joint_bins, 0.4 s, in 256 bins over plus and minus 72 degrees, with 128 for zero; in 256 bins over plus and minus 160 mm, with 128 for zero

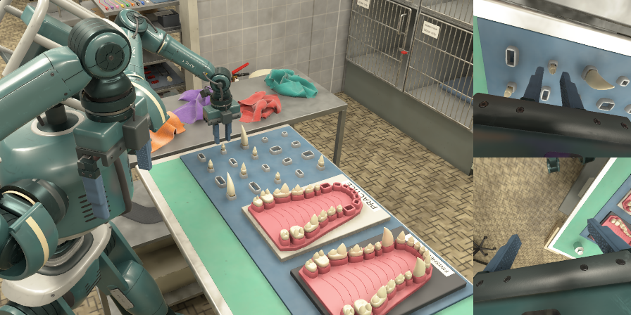R joints 164 38 -116 96 -33 109 -125, 299 -186 478, 0 0 -100, 0 100 0, 110. L joints 53 130 -89 113 -78 56 117, 133 583 64, 0 -1 -100, 68 73 0, 28. Torso joints 393. Base. Camera 654 -656 910, -29 77 -57, 94 35 -1

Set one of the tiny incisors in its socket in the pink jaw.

128 128 128 128 128 128 128 255 127 125 126 127 126 125 129 65 128 128 128 128
